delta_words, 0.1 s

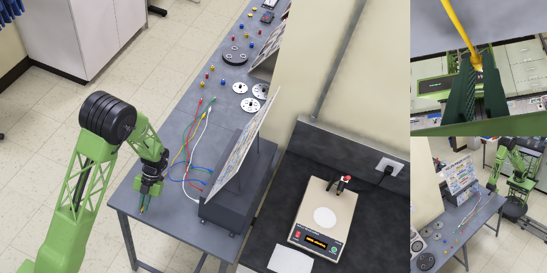R -174 1474 749, -20 79 -58, 94 0 -33, 11. Base. Camera 1509, 4 79 61, 100 -5 0

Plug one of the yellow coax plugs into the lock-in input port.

R right 6 up 50 near 8 ccw 10 close 11 B500500500
